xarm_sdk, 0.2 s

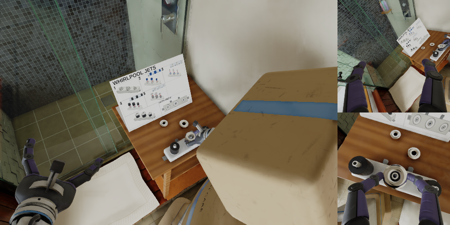R 284 -315 89, 56 -8 -83, -14 -99 0, 51, tips 0 -31 145, 0 36 146. L 403 139 583, 59 -65 -49, -81 -41 -42, 126, tips 0 75 146, 0 -74 147. Base. Camera 114 178 1036, 30 -48 -82, -82 -57 3
right.set_servo_cartesian([284.2, -315.4, 89.0, -180.0, -34.1, -8.2])
right.set_gripper_position(342)
right.move_thumb(0.0, -30.8, 145.0)
right.move_index(0.0, 36.5, 146.1)
left.set_servo_cartesian([402.7, 139.5, 582.9, -139.1, -50.0, -96.5])
left.set_gripper_position(850)
left.move_thumb(0.0, 74.6, 146.0)
left.move_index(0.0, -74.1, 146.5)
base.move(0.0, 0.0, 0.0)

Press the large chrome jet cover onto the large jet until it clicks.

right.set_servo_cartesian([283.4, -315.0, 86.7, -179.7, -33.2, -8.3])
right.set_gripper_position(243)
right.move_thumb(0.0, -0.2, 133.7)
right.move_index(0.0, -11.9, 126.6)
left.set_servo_cartesian([403.7, 138.9, 582.9, -139.1, -50.0, -96.5])
base.move(0.1, -0.1, 0.0)
